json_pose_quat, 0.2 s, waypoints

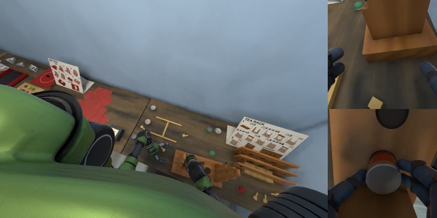R 219 -130 841, -2 0 -100, -95 -31 2, 38, tips 0 -28 145, 12 27 146, -12 27 146. L 235 47 854, 12 -86 -50, -97 1 -26, 106, tips 0 62 145, 12 -61 147, -12 -61 146. Base. Camera 94 22 1770, 48 17 -86, 33 -94 0
{"right": {"position": [0.219, -0.130, 0.841], "rotation": [0.007, 0.811, -0.585, -0.007], "gripper": 0.038, "thumb": [0.000, -0.028, 0.145], "index": [0.012, 0.027, 0.146], "middle": [-0.012, 0.027, 0.146]}, "left": {"position": [0.235, 0.047, 0.854], "rotation": [0.266, 0.563, -0.659, 0.422], "gripper": 0.106, "thumb": [0.000, 0.062, 0.145], "index": [0.012, -0.061, 0.147], "middle": [-0.012, -0.061, 0.146]}, "base": [0.000, 0.000, 0.000]}

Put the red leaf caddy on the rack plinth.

{"right": {"position": [0.219, -0.130, 0.840], "gripper": 0.043, "thumb": [0.000, -0.031, 0.145], "index": [0.012, 0.030, 0.147], "middle": [-0.012, 0.030, 0.147]}, "left": {"position": [0.236, 0.047, 0.854], "index": [0.012, -0.062, 0.146], "middle": [-0.012, -0.062, 0.146]}}
